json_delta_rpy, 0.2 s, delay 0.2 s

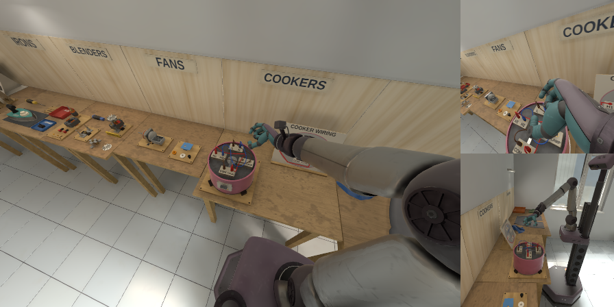R 435 321 341, -21 78 -59, 95 30 5, 26, tips 16 18 107, 17 75 107, 6 44 74, -10 40 66, -22 39 59. Base. Camera 9 188 795, 56 28 -78, 45 -89 0

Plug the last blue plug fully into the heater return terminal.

{"arm": {"position": {"x": 0.3, "y": -0.4, "z": 0.4}}}
